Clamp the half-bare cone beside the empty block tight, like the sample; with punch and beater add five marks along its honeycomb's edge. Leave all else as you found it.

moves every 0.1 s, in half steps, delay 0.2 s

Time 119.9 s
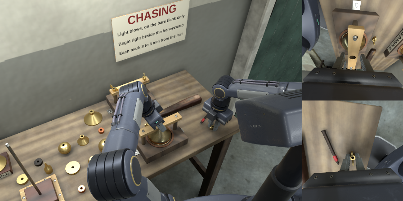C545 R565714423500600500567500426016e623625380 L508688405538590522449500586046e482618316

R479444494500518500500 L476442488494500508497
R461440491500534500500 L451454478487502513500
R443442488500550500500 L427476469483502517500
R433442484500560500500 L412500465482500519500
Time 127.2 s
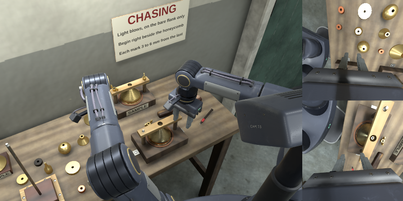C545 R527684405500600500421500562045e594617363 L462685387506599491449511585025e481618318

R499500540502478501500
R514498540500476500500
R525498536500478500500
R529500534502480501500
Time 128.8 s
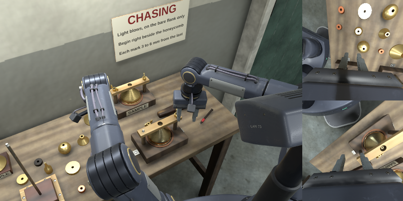C545 R531684409500600500400500499045e599618368 L462685387506599491449511585025e481618318

R481500536500478500500
R489500540502478501500
R500500541502480501500
R510498542500478500500
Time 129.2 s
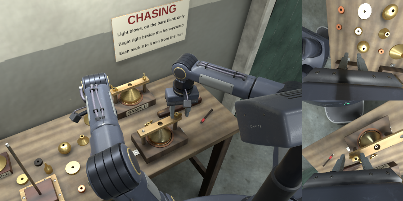C545 R526684415500600500402500482046e592621373 L462685387506599491449511585025e481618318

R523498532500478500500
R535500520502478501500
R537500505502478501500
R531500487500478500500
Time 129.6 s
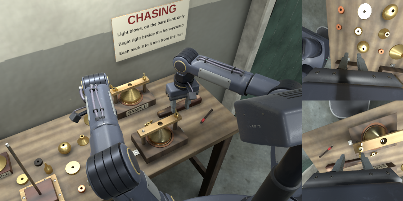C545 R528684423500600500406500465047e592624377 L462686387506599491449511585025e481618318

R526498477500478500500
R520498472500478500500
R510498469500478500500
R496500466500478500500
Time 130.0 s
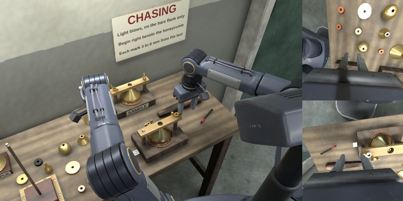C545 R534684420499600500413499450046e598622376 L462685387506599491449511585025e481618318

R481500469500478500500
R469498478500478500500
R464498494500478500500
R461500510500476500500
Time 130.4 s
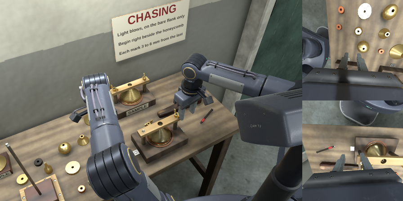C545 R532684415499600501422500437045e600620374 L462685387506599491449511585025e481618318

R465500521500478500500
R467500528500478500500
R478500534500478500500
R493500538502478501500
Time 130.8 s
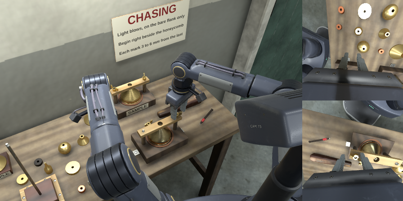C545 R524684417500600500435500424046e593623377 L462685387506599491449511585025e481618318

R510498536502478501500
R522498530500480500500
R531498519500480500500
R534500502502478501500
